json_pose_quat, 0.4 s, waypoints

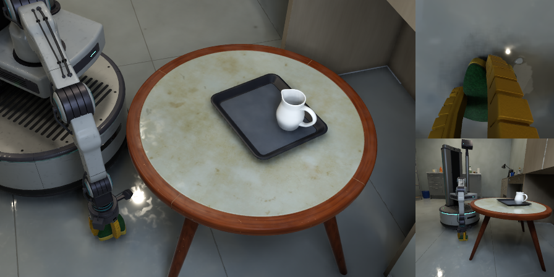R 399 -212 14, -1 0 -100, -99 17 1, 51. Camera 1043 -841 1438, -29 59 -75, 88 47 3
{"arm": {"position": [0.399, -0.212, 0.014], "rotation": [0.001, 0.645, -0.764, -0.004], "gripper": 0.051}}

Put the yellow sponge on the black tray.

{"arm": {"position": [0.352, -0.200, 0.013], "rotation": [0.000, 0.645, -0.764, 0.001], "gripper": 0.047}}
